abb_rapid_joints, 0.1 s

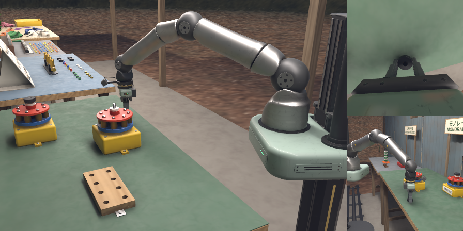R joints 33 63 -2 61 2 56 -45, 606 -371 20, 0 0 -100, 18 -98 0, 38. Torso joints 524. Base. Camera 434 1013 527, -3 -94 -35, -100 3 0
MoveAbsJ [32.5,63.2,-1.6,60.6,2.0,56.1,-44.7], vmax, fine, tool0;
g_MoveTo 37.8;
Set_torso [523.8];
Set_base [0.0,0.0,0.0];

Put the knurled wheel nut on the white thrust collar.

MoveAbsJ [31.6,58.8,-1.8,62.6,2.0,58.5,-47.0], vmax, fine, tool0;
g_MoveTo 0.0;
